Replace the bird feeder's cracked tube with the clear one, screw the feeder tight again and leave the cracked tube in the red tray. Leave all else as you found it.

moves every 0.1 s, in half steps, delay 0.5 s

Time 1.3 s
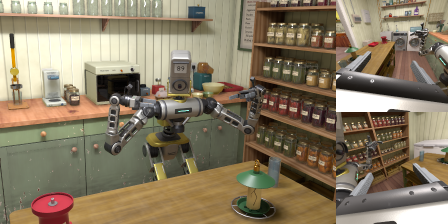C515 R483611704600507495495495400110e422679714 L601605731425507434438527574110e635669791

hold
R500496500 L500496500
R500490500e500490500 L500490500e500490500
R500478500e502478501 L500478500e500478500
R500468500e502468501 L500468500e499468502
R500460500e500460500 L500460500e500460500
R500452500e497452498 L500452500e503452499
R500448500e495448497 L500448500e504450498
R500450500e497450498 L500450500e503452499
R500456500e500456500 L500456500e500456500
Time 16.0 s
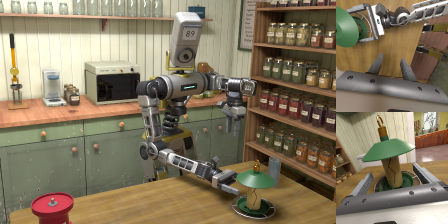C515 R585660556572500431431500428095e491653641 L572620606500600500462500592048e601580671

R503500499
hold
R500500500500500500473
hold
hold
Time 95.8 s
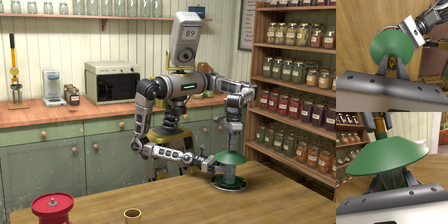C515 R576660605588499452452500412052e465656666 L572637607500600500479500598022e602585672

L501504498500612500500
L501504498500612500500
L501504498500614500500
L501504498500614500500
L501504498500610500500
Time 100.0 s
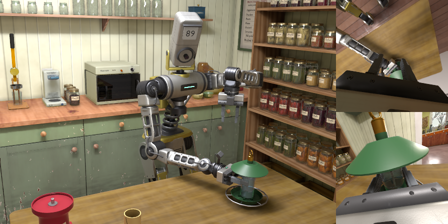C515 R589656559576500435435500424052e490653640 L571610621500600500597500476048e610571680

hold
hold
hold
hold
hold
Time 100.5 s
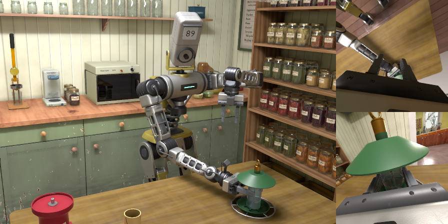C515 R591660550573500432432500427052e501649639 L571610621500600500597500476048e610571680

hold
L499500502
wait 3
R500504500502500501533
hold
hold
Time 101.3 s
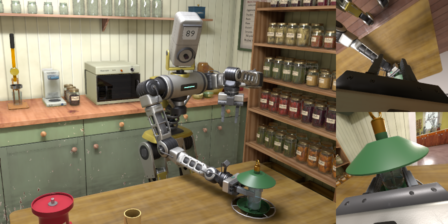C515 R591660551573499432432500427052e502649640 L571610622500600500597500476048e610571680

hold
R495500504
R489500510
R475500522
R458498538
R446498551
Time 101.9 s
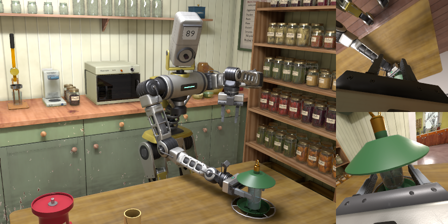C515 R591661551573500432432500427085e502649639 L571610622500600500597500476048e610571680

R439496559
R439496559
R441496555
R453498544
R469498528
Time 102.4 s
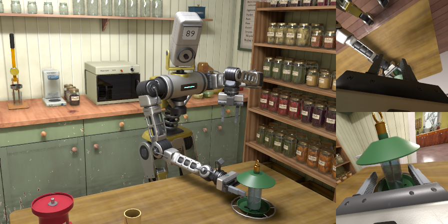C515 R583661558573500432432500427085e490654645 L571610621500600500597500476048e610571680

R485498514
R494500506
hold
hold
hold
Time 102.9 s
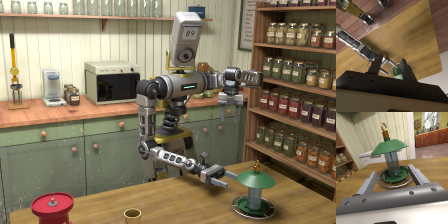C515 R569660571573500432432500427085e475657656 L571610622500600500597500476048e610571680

hold
hold
hold
hold
hold
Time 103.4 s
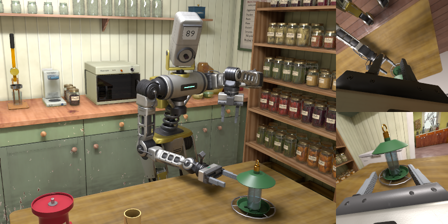C515 R568660572573500432432500427085e474657657 L571610622500600500597500476048e610571680

hold
hold
hold
hold
hold
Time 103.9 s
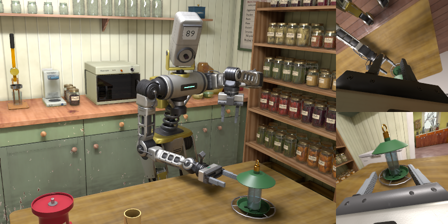C515 R568660572573500432432500427085e474657657 L571610622500600500597500476048e610571680

done
